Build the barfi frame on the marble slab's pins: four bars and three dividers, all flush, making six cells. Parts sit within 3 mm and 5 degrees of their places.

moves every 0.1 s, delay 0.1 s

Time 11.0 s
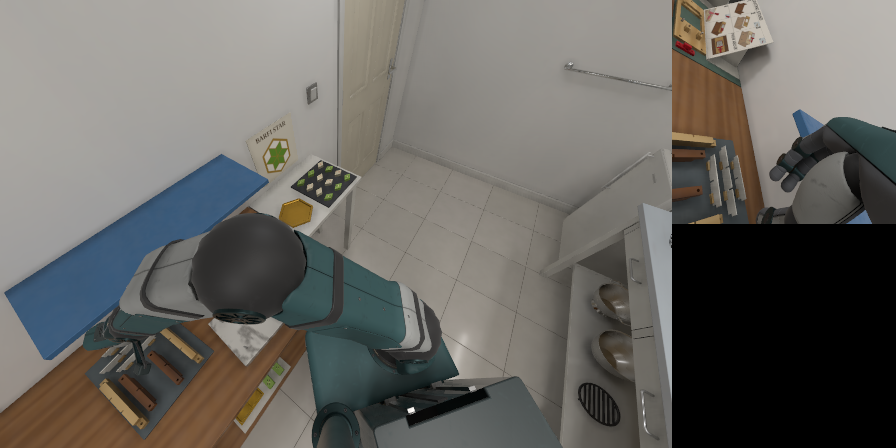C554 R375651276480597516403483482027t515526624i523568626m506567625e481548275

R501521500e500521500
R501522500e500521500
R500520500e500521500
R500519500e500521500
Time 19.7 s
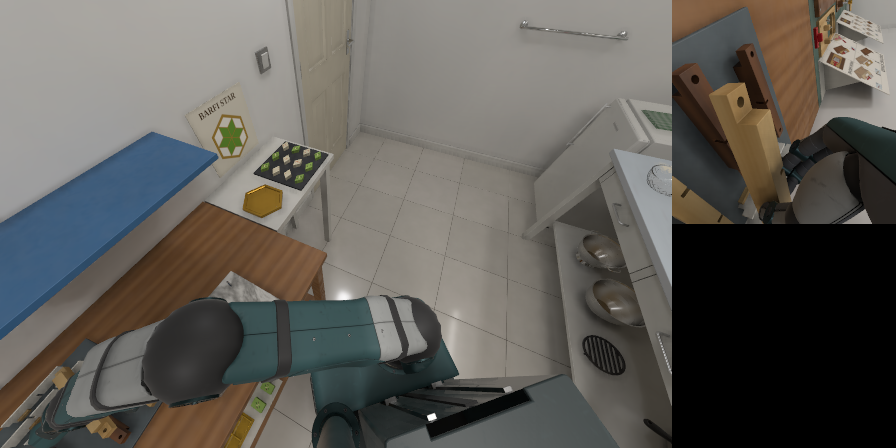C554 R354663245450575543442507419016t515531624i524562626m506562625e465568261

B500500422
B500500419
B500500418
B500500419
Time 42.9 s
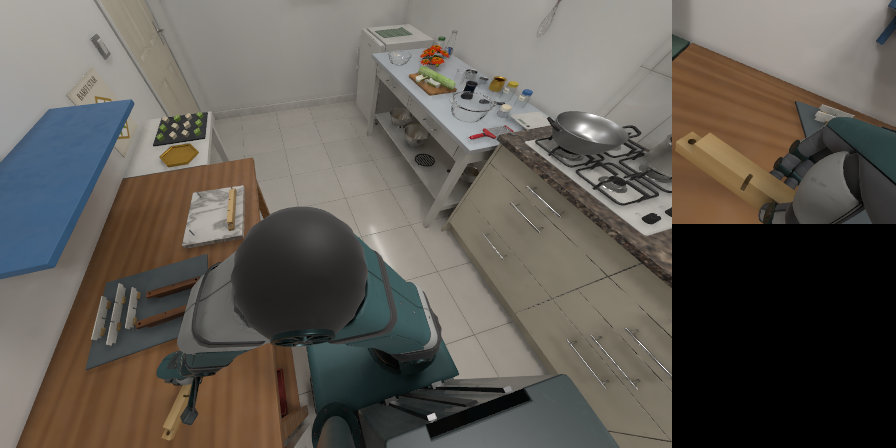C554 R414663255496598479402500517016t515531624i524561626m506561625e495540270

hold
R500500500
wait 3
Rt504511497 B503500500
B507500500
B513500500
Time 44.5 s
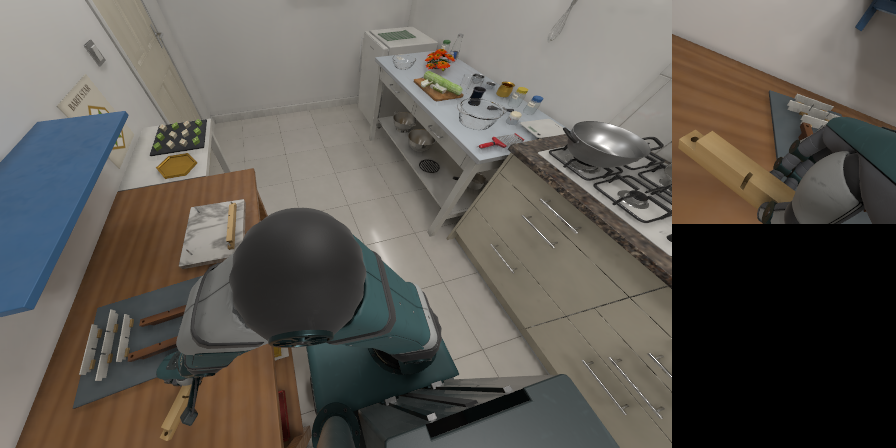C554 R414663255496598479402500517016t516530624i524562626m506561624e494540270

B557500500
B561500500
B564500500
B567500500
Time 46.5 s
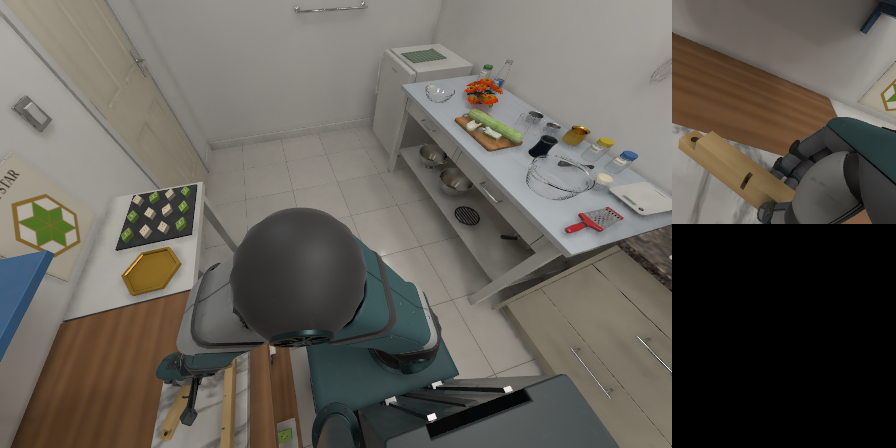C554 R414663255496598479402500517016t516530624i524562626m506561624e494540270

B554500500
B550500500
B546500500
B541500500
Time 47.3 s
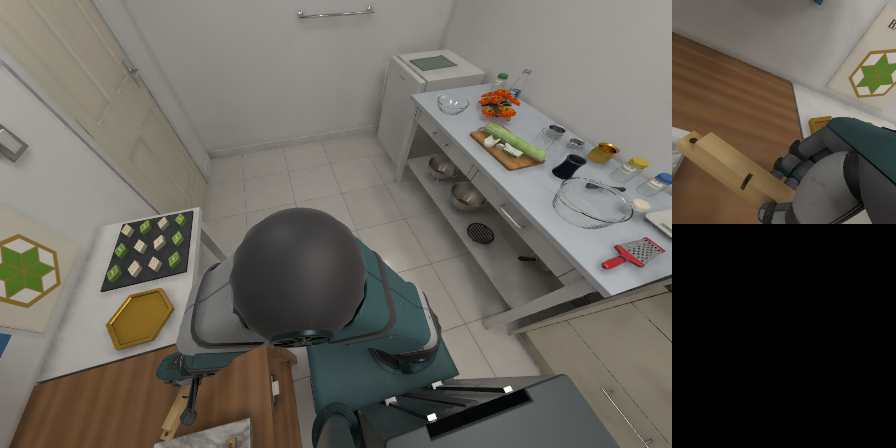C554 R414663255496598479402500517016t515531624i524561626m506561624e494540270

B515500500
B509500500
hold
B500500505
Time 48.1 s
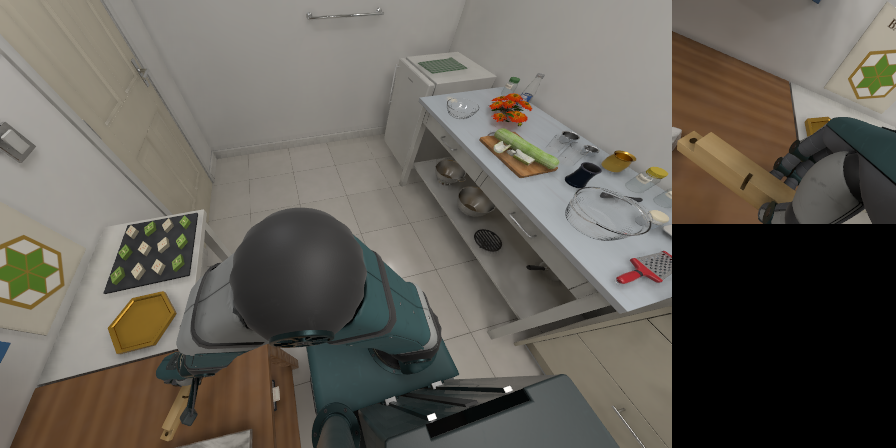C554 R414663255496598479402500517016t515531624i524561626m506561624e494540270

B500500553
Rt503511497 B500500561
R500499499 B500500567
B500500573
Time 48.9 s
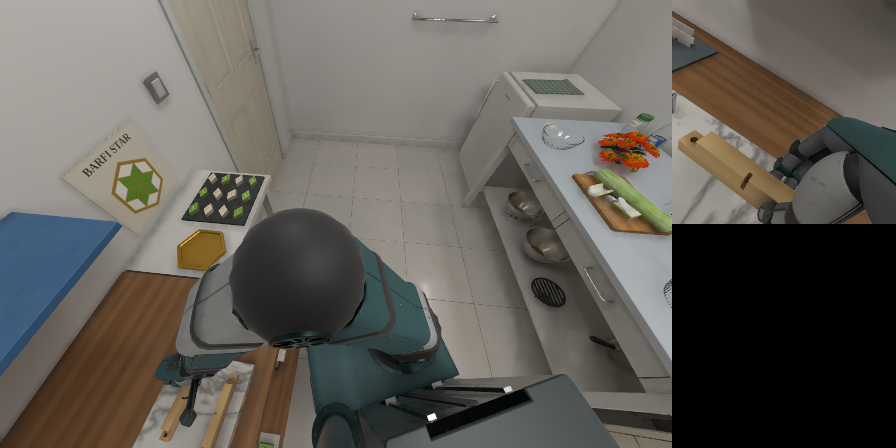C554 R414663255496598479401500517016t516530624i524562626m506561624e494540270

B500500582
B500500580
B500500577
B500500573
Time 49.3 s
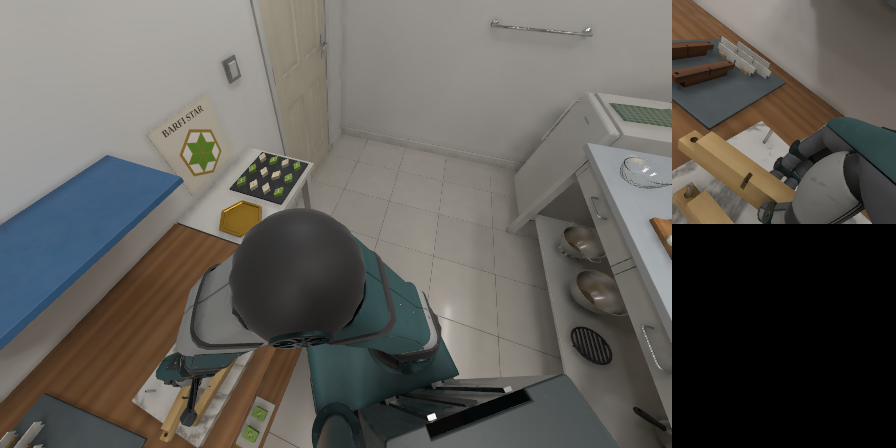C554 R414663255496598479401500517016t516530624i524562626m506561624e494540270

B500500567
B500500561
B500500553
B500500544
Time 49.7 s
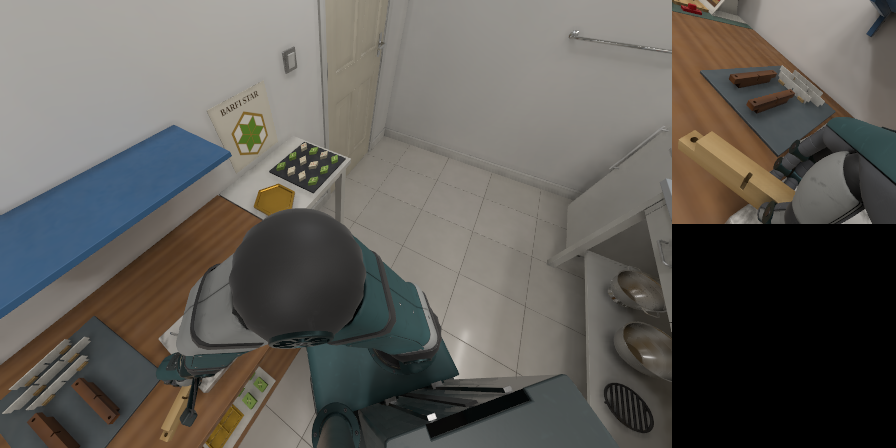C554 R414663255496598479401500517016t516530624i524562626m506561624e494540270

B500500535
R500499501 B500500526
B500500516
R500500501
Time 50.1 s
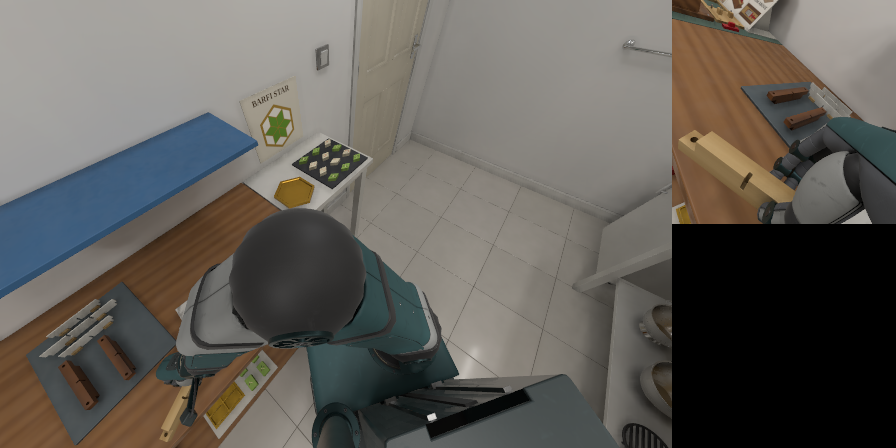C554 R414663255496598479401500517016t516530624i524562626m506561624e494540270

hold
hold
hold
R499499512500503500500 B500500500
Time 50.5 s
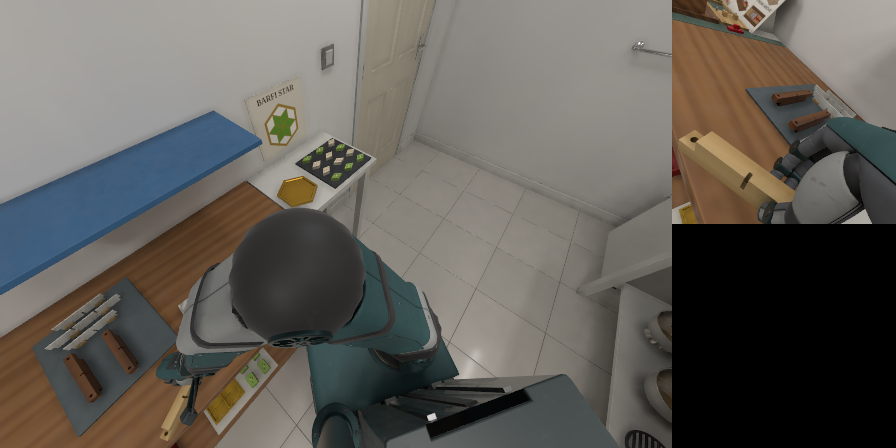C554 R414663255496598479402500517016t516530624i524562626m506561624e494540270

R498499525500506500500
R496499538499510500500
R495499548499512501500
R495498556500513501500
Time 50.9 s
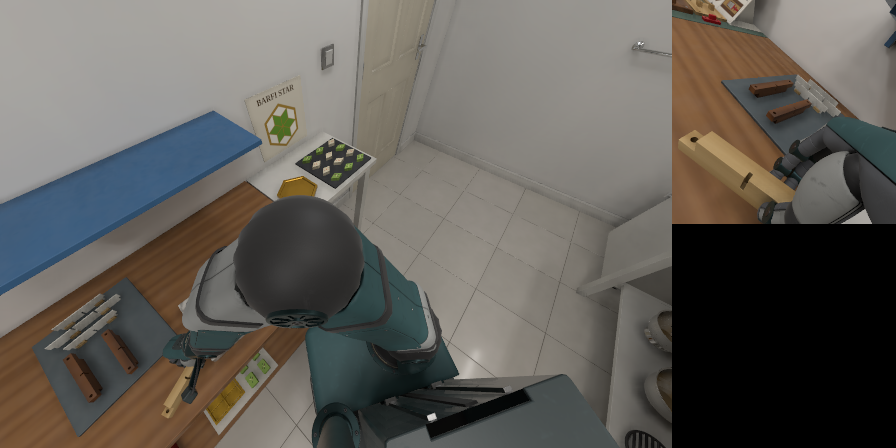C554 R413663267494597478404500528016t516530624i524562626m506561624e494540273

R495498560500514501500
R494498562499515501500
R494498563499515500500
R495498563500514500500
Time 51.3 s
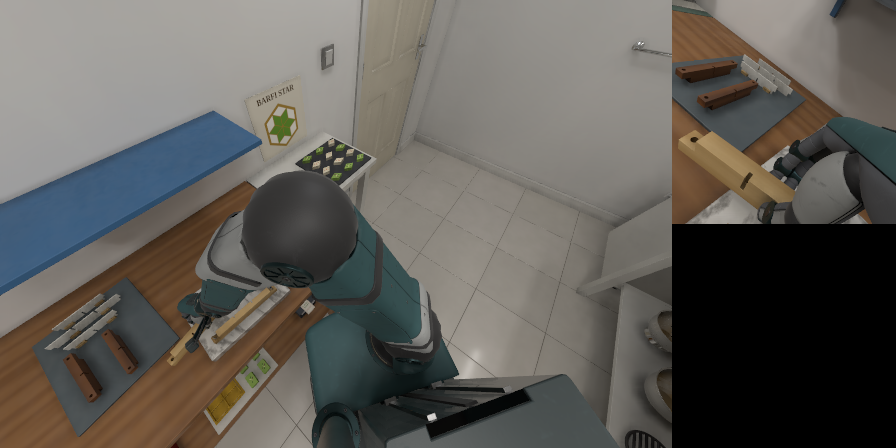C554 R410663291488597479412499547016t516530624i524562626m506561624e493541281

R495498563500513501500
R496499558500512501500
R496500550500510501500
R498506535500507501500
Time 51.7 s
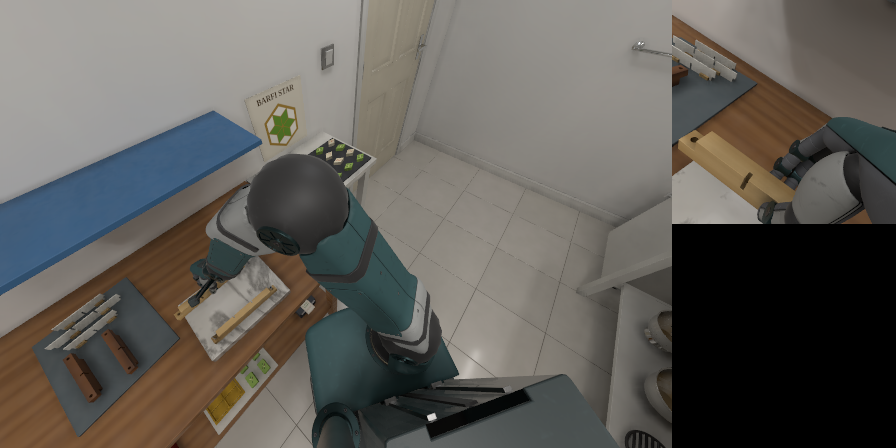C554 R407662314484597481422499562016t516530624i524562626m506561624e492543289

R500511522
R500509511501501500500
hold
R501500501
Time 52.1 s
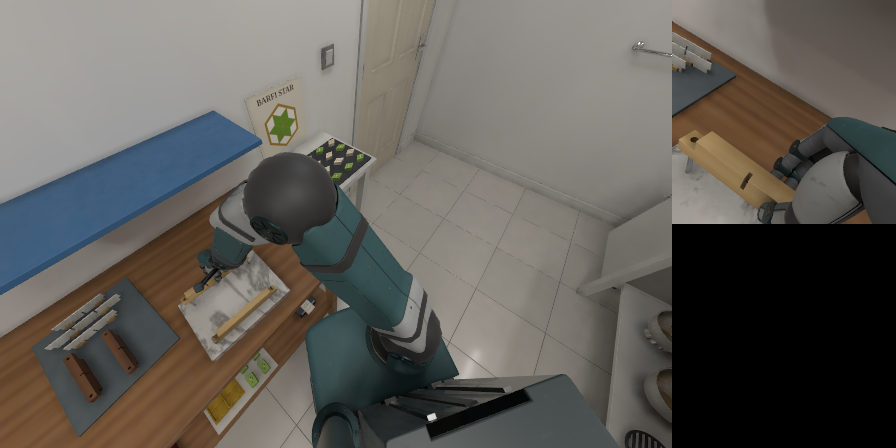C554 R406665322483597482425499566016t516530624i524562626m506561624e489546294

hold
hold
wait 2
R501499501
hold
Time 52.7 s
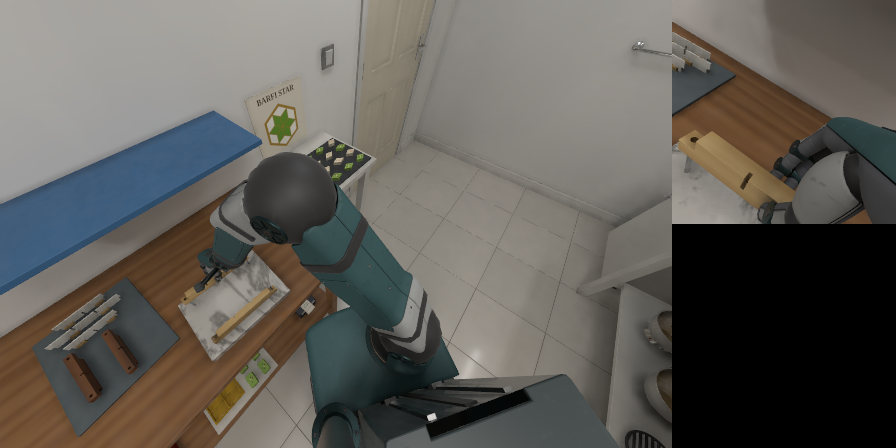C554 R407665322483597482425499566016t516530624i524562626m506561624e489546294

hold
hold
B503500500
B512500500
B519500500
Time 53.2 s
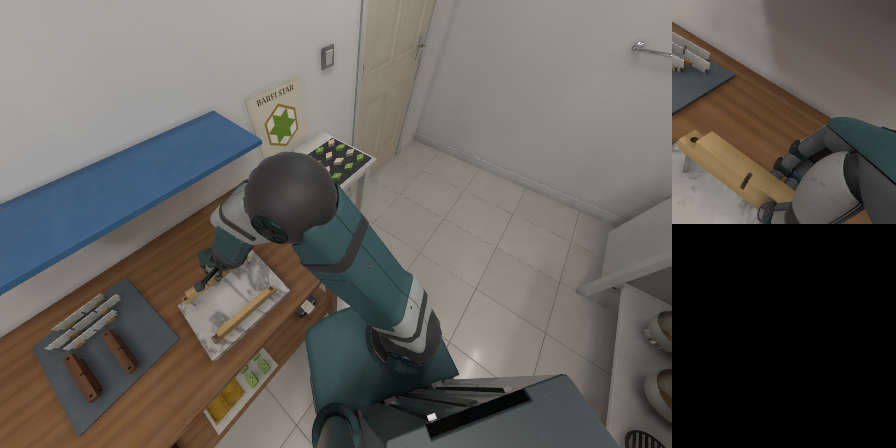C554 R407665323483597482425499566016t516530624i524562626m506561624e489546295

R499501502 B517500500
hold
hold
hold
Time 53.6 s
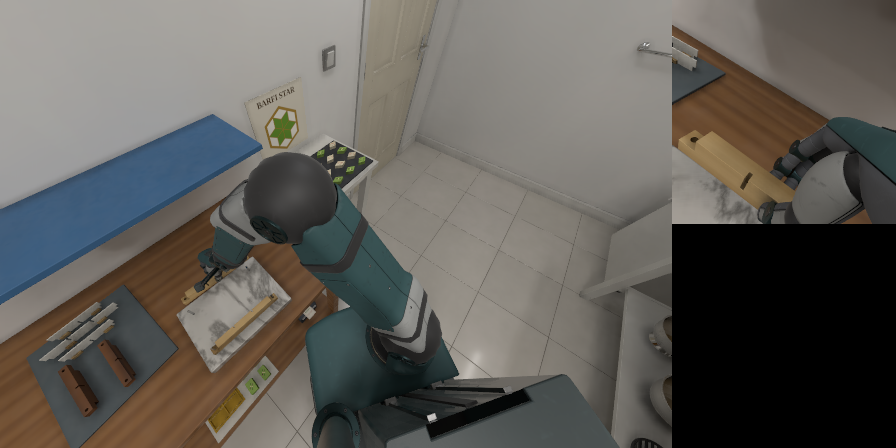C554 R407666322483597482425499566016t516530624i524562626m506561624e489546293

hold
hold
hold
R502499493500499500500
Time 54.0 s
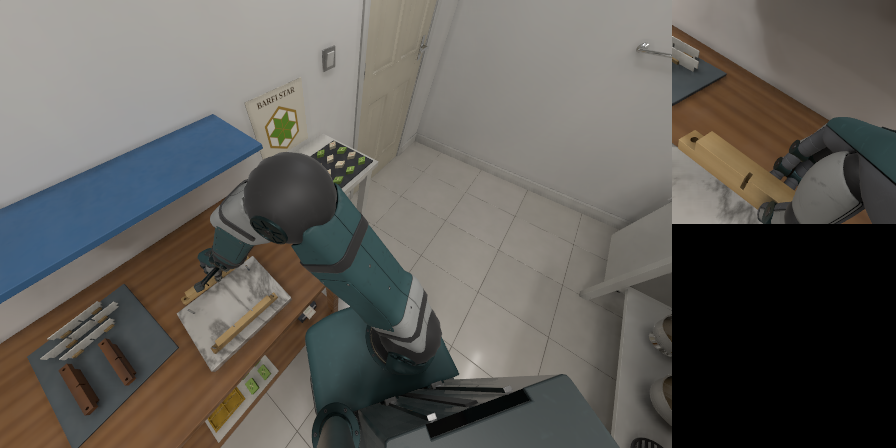C554 R407666322483597482425499566016t516530624i524562626m506561624e489546294

R504499488500498501500
R505499486500498501500
R504499487500498500500
R502499491500498500500
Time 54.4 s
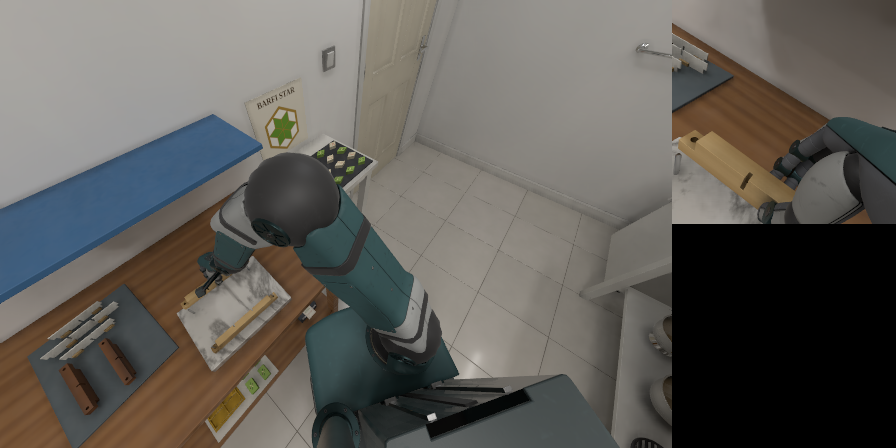C554 R408665319482597482424498564016t516530624i524562626m506561624e490545293

hold
hold
hold
R500504500
R500507500
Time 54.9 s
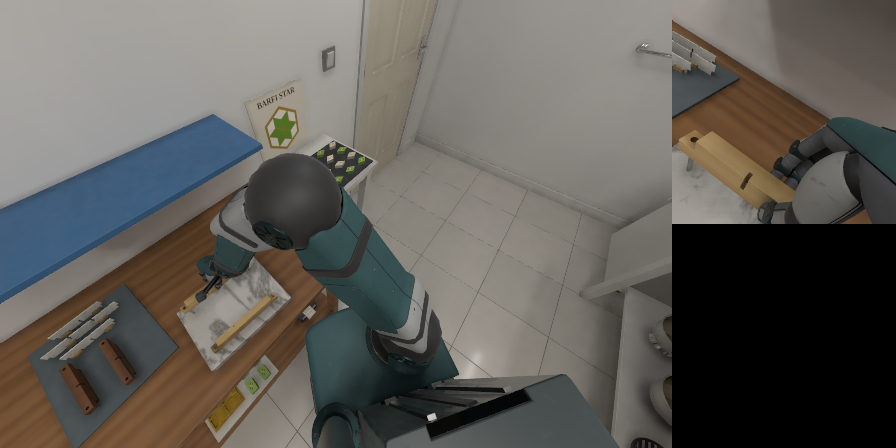C554 R408665316483597482422498563016t516530624i524562626m506561624e490544292

R500508500
R500508500
R500508500
R500507500
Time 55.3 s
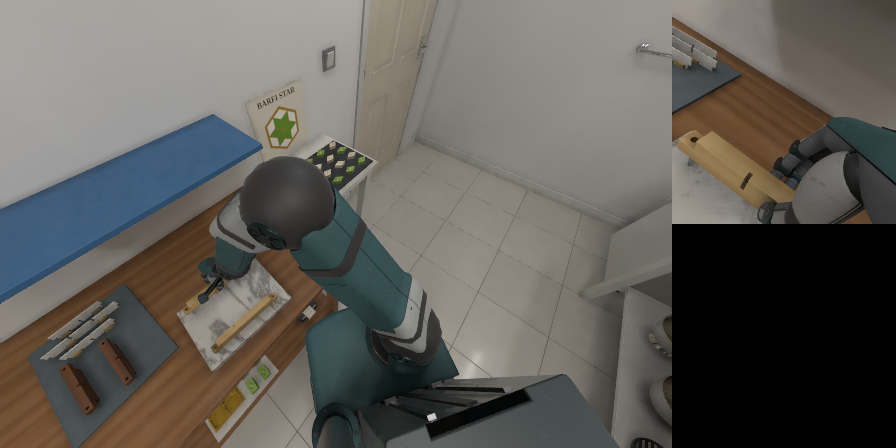C554 R408668316483597482422498563016t516530624i524562626m506561624e488546293

R500504500
hold
hold
R500506500
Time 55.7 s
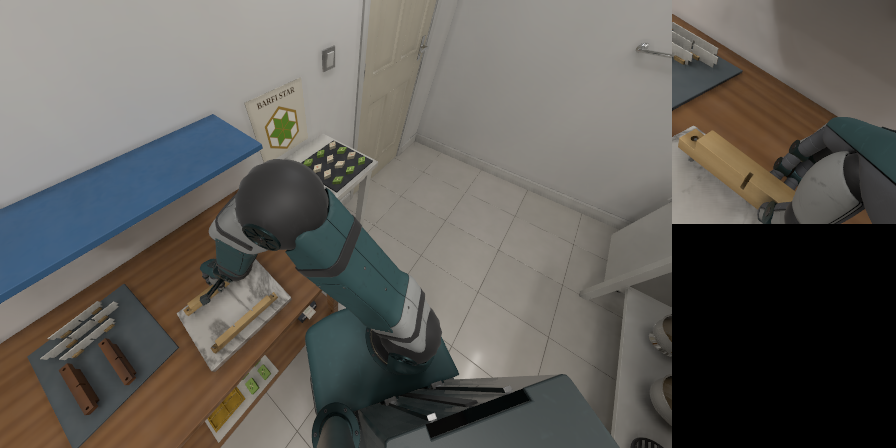C554 R408670316483597482422498563016t516530624i524562626m506561624e486547293

R500512501
R500515501
R500513500
R500508500
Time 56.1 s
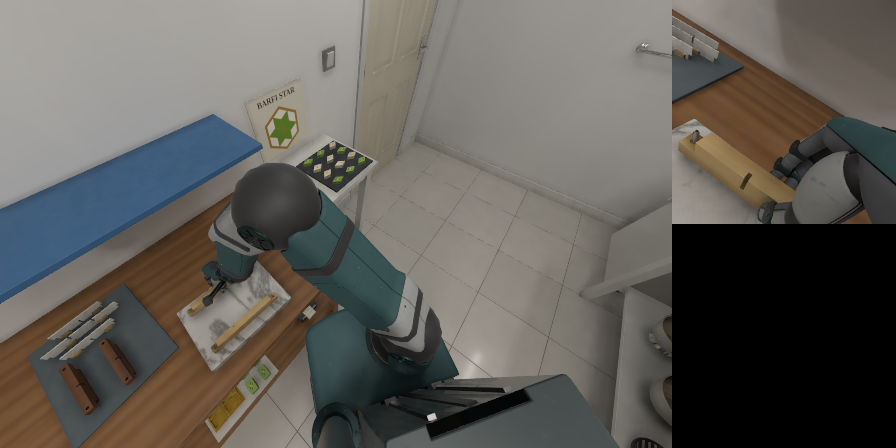C554 R408675316483597482423498563016t516530624i524562626m506561624e484550294

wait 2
Rt501505499i499496499m500499500
Rt500501500i500501500m500500501
Rt500498500i500502500m500502500
Rt500496500i500504500m500504500
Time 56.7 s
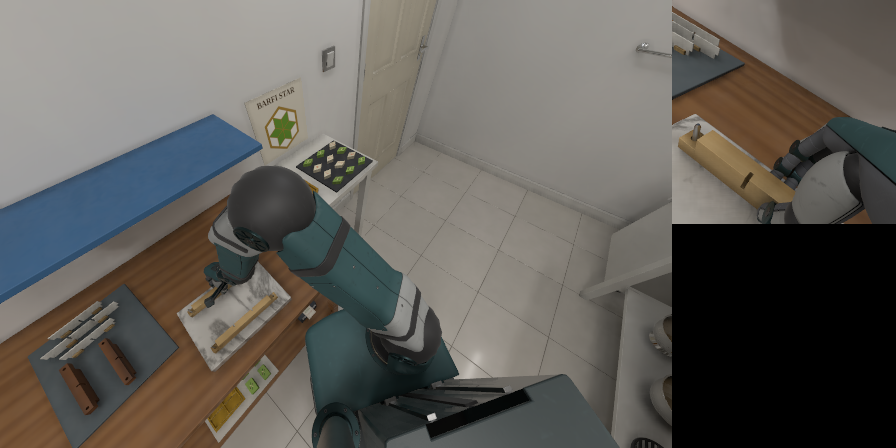C554 R408676316482597482423498563017t516530625i524562626m506561625e482551295

Rt500494500i500508500m500507500
Ri500507499
Rt499498499i500504499
Ri500500499
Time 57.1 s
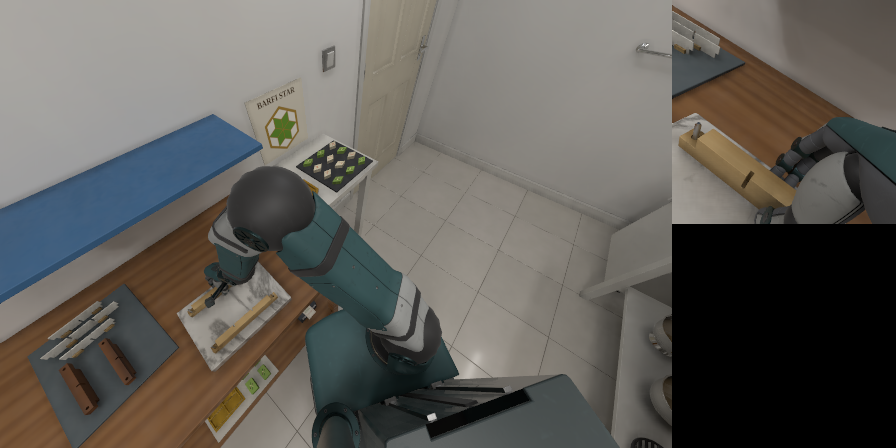C554 R408677316483597482423498563028t516524625i524569626m506567625e482551295

R501495500t499501500
R501485500
R500478500
R500476500
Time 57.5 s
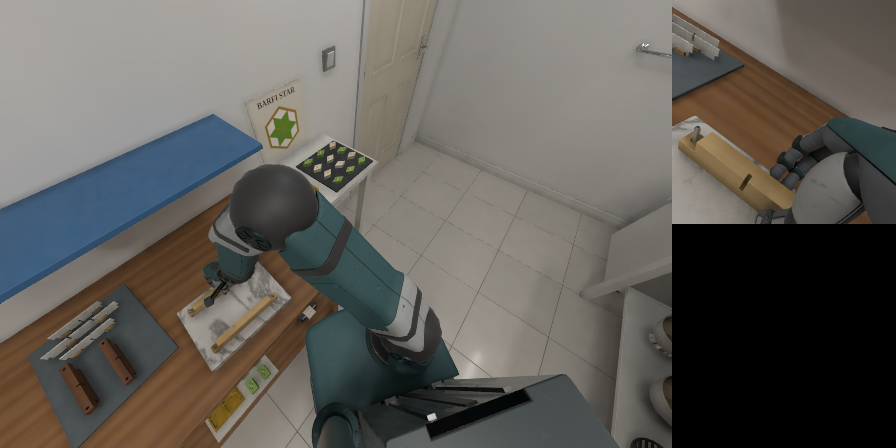C554 R408674316483597482423498563029t515524624i524569625m506568625e484549294

R500482500
R500491500
hold
hold
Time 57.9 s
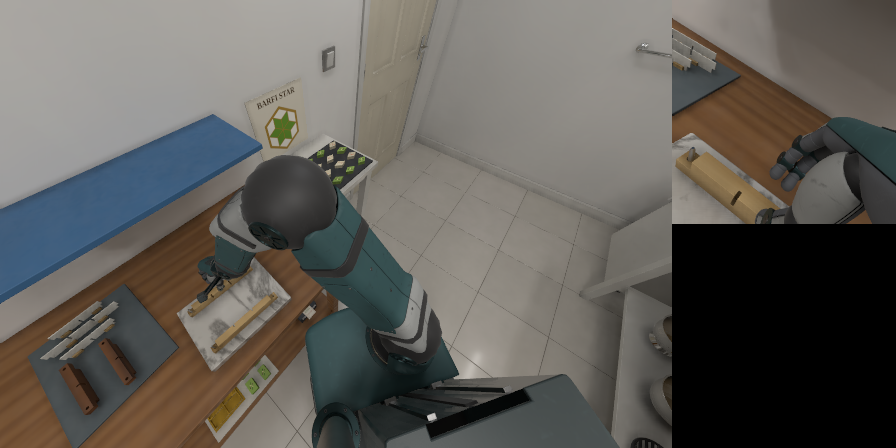C554 R408667316483597482423498563029t515525625i524569625m506568625e489545292

R492499494502495500500t500501500i500501500
R484499486505490499500i500499500
R474500478509484499500
R467499472511479499500
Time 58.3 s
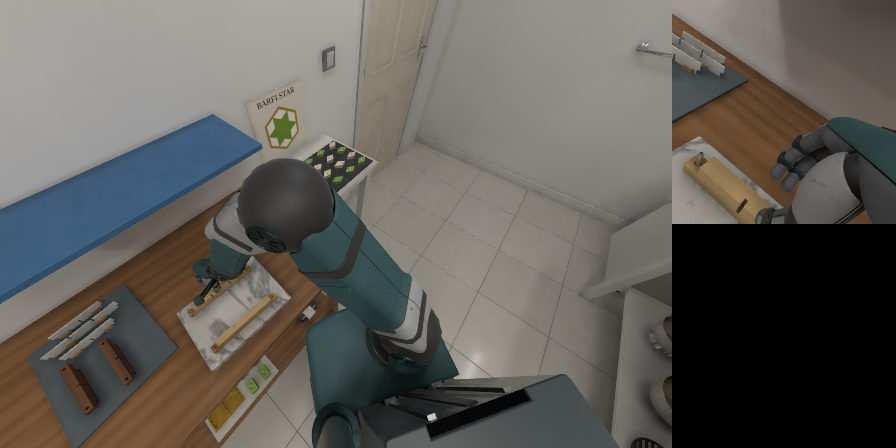C554 R405666314484597484418496558028t515525625i524569625m506568625e487546291

R461499467514476498500
R457499462515474499500
R455499460516473500500
R454499458517473500500
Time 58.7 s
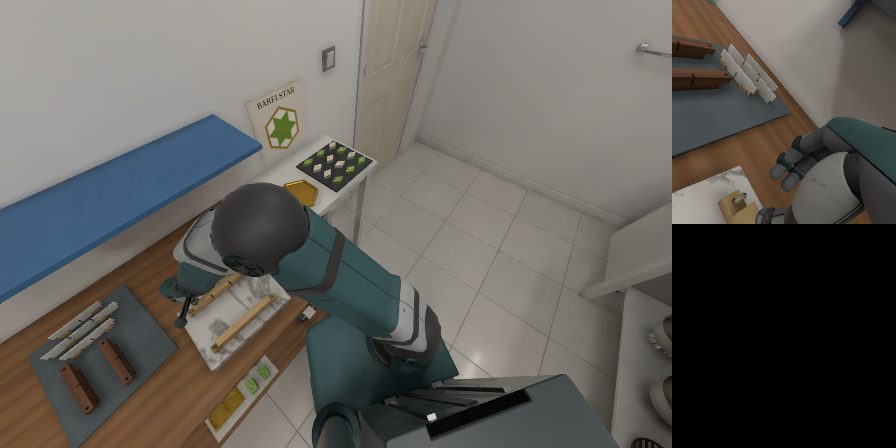C554 R389666302490599499404490525028t515526625i524568625m506568625e480551286

R454499458517473501500
R454499457517474501500
R454499457517474502500
R453500456518474503500
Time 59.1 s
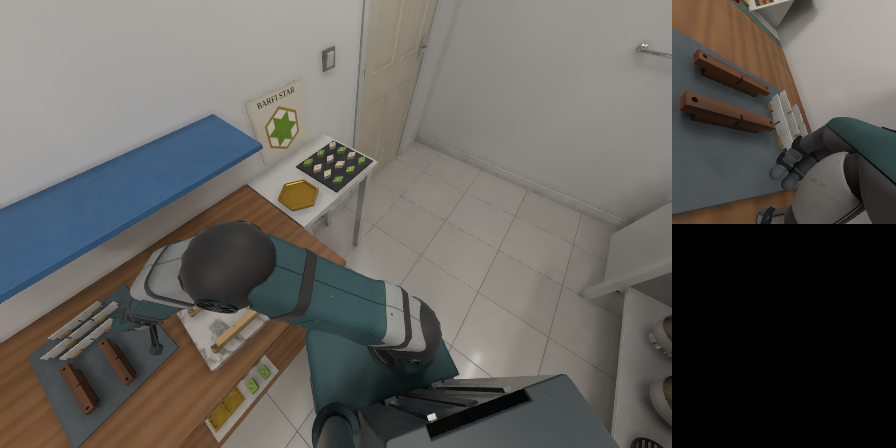C554 R370666286486597519402490484028t515526625i524568625m506568625e471559279

R453500456518474504500
R453500457518475504500
R454500458518476504500
R456501459518477505500
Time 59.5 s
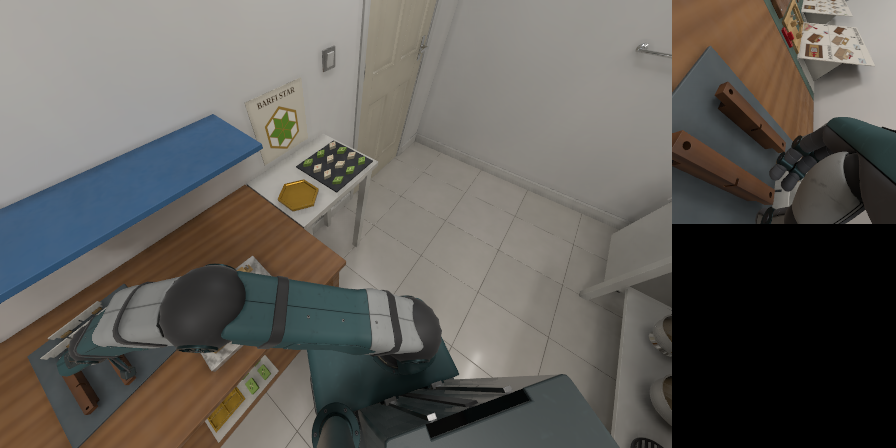C554 R349666269473589537416496447028t515526625i524568625m506568625e461572271

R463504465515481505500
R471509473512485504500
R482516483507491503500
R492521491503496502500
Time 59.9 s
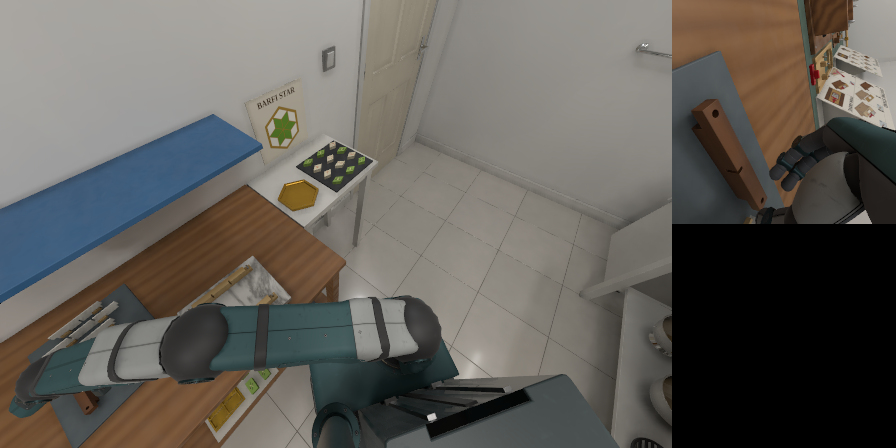C554 R333667255457578545434507425028t515526625i524568625m506568625e454590265

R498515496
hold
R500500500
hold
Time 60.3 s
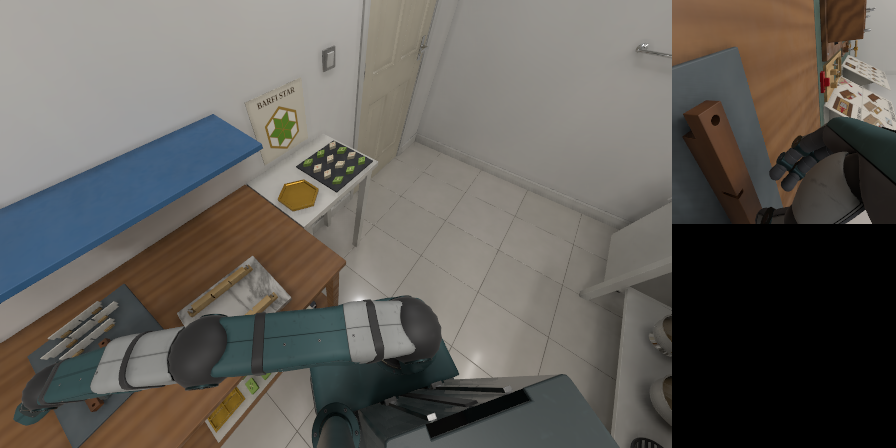C554 R330673253454576546437508423028t515526625i524568625m506568625e452597263

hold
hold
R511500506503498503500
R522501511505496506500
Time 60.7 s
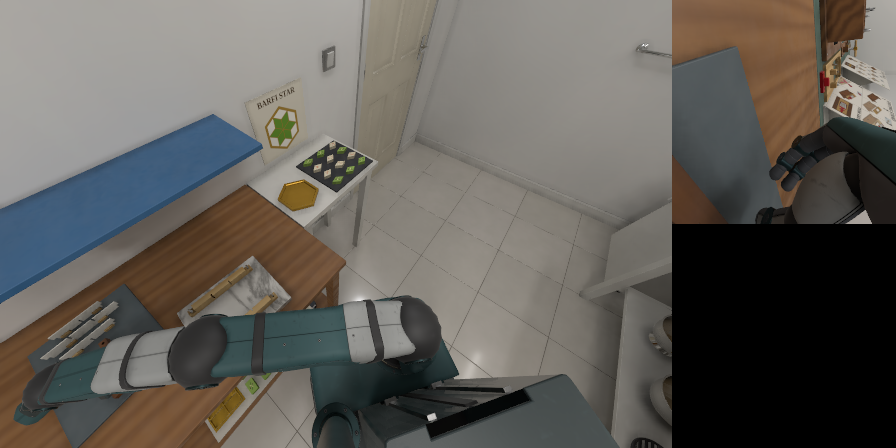C554 R330673253454576546437508423028t515526625i524568625m506568625e452597263

R528500513505496507500
R525500512505497506500
R515501508503498504500
R505501504
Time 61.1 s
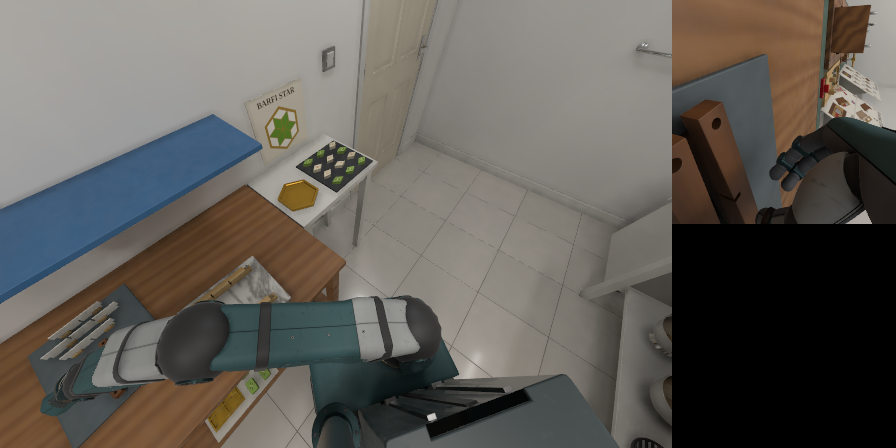C554 R340673257444568548440508420027t515526625i524568625m506568625e456583265

R500500502
hold
hold
hold
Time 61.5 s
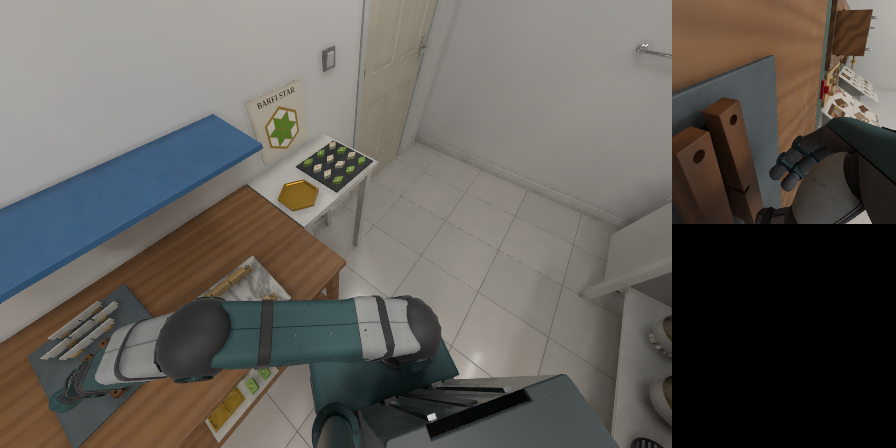C554 R341673258443566549440508420027t515526625i524568625m506568625e457582265

R503496501501500500500
R505494502501499501500
R504495502
R502499501500500500500
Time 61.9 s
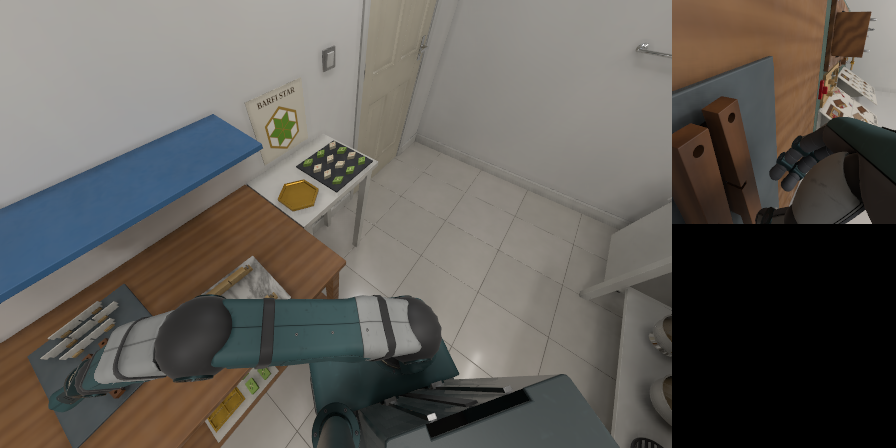C554 R342672259442565549441508420027t515526625i524568625m506568625e458580265

hold
hold
R499501500498502493500
R497503500497504486500
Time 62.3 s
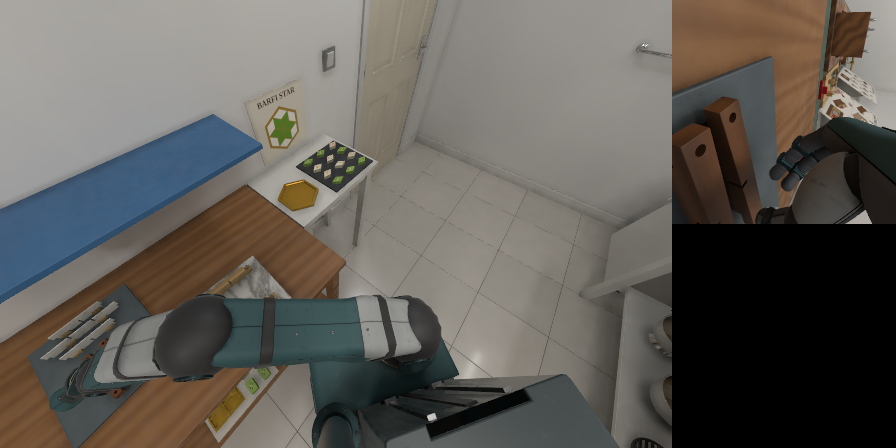C554 R342672259443566549441508420027t515526625i524568625m506568625e458580266

R497504500497505484500
R498504500497504486500
R499502500498503491500
hold
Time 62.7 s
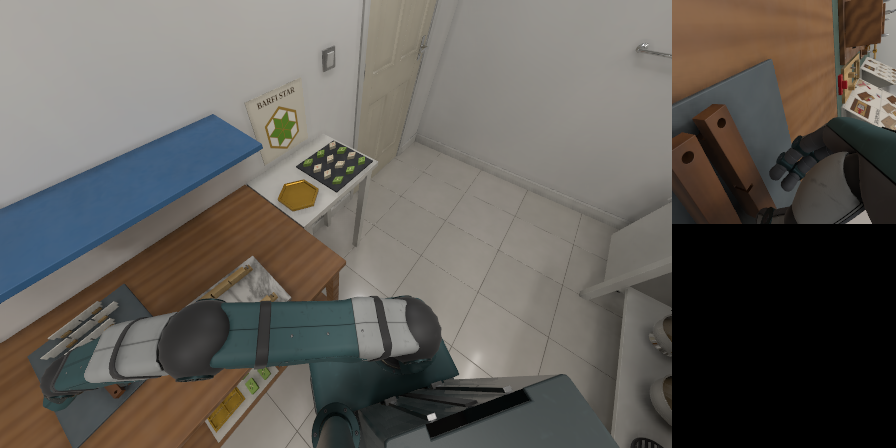C554 R342674259462579549438518423027t515526625i524568625m506568625e456585266

hold
hold
R501506500
R501513500
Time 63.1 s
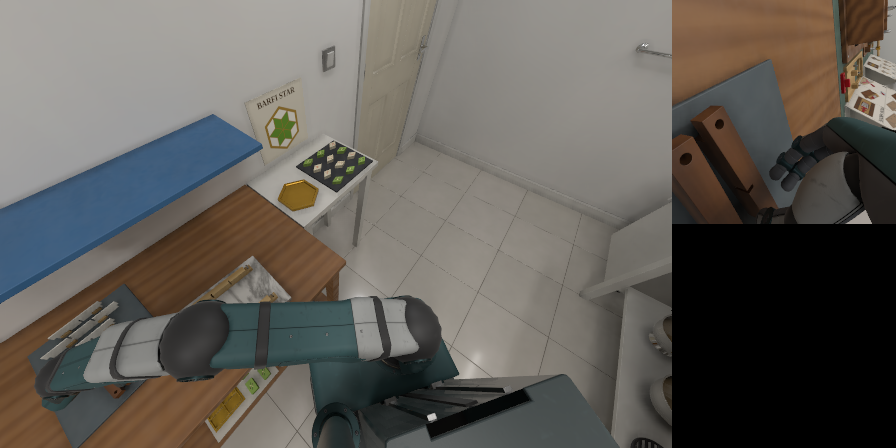C554 R342674259463579549438518424027t515526625i524568625m506568625e455586266

R500516500
R500514500
R501509500
hold
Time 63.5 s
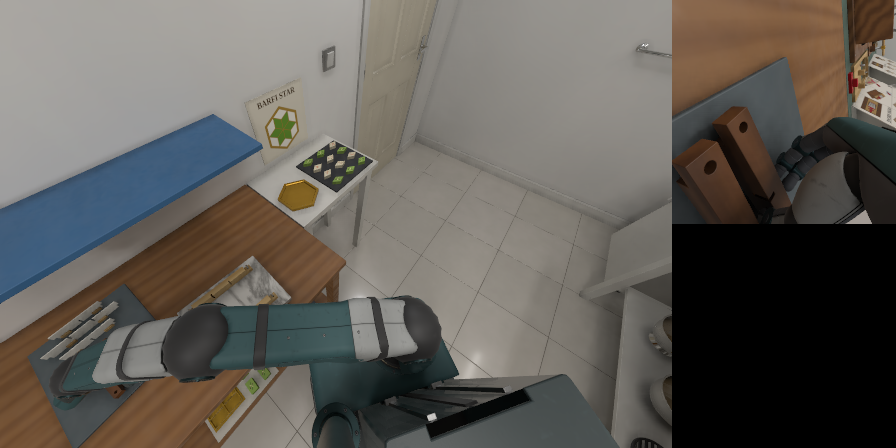C554 R342680259463579549438518424027t515526625i524568625m506568625e454590265

hold
Rt500505500i500496500m500495500
hold
Rt500505500
Rt500505500i500496500m500495500
